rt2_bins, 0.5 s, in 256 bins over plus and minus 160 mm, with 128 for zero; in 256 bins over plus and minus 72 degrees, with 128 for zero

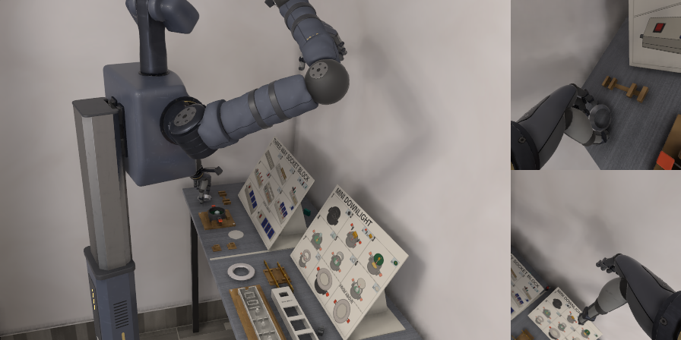R 475 -145 695, 15 1 -99, 99 6 15, 96, tips 15 -12 123, 21 106 124, 4 106 125, -13 107 122, -28 104 102. L 387 415 18, 0 0 -100, -69 -72 0, 38, tips 15 -10 124, 15 -81 125, 6 -44 74, -10 -40 66, -22 -39 59. Base. Camera -387 -1243 1006, 47 77 -43, 86 -51 4

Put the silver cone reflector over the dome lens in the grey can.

0 128 128 128 128 128 128 0 128 128 128 128 128 128 128 128 128 128 128 128 128 128 128 128 128 132 128 128 128 202 128 126 128 128 131 128 128 128 125 128 128 124 129 128 126 128 128 128
